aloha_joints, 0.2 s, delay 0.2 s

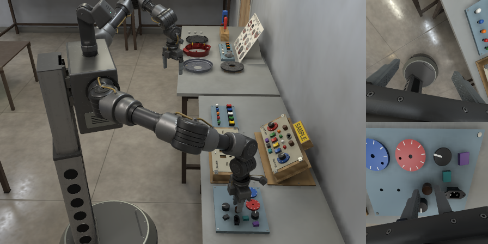R joints 97 58 -126 79 -61 9 -63, 503 -548 46, 0 0 -100, -9 -100 0, 31. L joints 130 36 -127 115 -66 23 12, 481 283 269, 0 0 -100, 47 -88 0, 110. Torso joints 745. Camera 1 -1415 1069, 25 80 -54, 95 -30 0
[2.265, 0.621, -2.219, 2.011, -1.152, 0.410, 0.213, 1.00, 1.688, 1.014, -2.200, 1.378, -1.057, 0.160, -1.096, 0.28, 0.745]

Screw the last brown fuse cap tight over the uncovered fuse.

[2.265, 0.620, -2.220, 2.011, -1.152, 0.410, 0.213, 1.00, 1.655, 1.006, -2.198, 1.362, -1.029, 0.155, -1.098, 0.28, 0.745]
